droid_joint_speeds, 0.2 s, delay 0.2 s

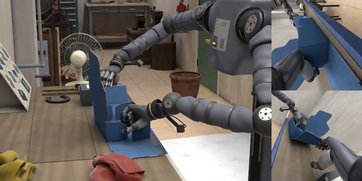R joints 40 78 -68 97 165 -36 -105, 484 -295 898, 28 45 -85, 43 73 53, 55, tips 15 15 124, 21 84 126, 4 85 125, -13 88 122, -27 88 110. L joints 17 42 -45 114 27 -31 -50, 522 106 853, 82 1 -58, -4 100 -3, 0, tips 14 -36 107, 20 -49 107, 7 -46 61, -10 -43 56, -22 -42 51. Torso joints 708. Base. Camera 817 1547 1372, -23 -94 -24, -97 24 0

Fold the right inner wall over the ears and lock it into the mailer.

[-0.19, -0.30, 0.40, 0.01, -0.38, -0.13, 0.24, 0.32, 0.000, 0.000, 0.000, 0.000, 0.000, 0.000, 0.000, 0.000, 0.000, 0.000, 0.000, 0.000, 0.000, 0.000, 0.000, 0.00, 0.00, 0.00, 0.00, 0.01, 0.00, 0.00, 1.00, 0.000, 0.000, 0.000, 0.000, 0.000, 0.000, 0.000, 0.000, 0.000, 0.000, 0.000, 0.000, 0.000, 0.000, 0.000, -0.001, 0.000, 0.000, 0.00]
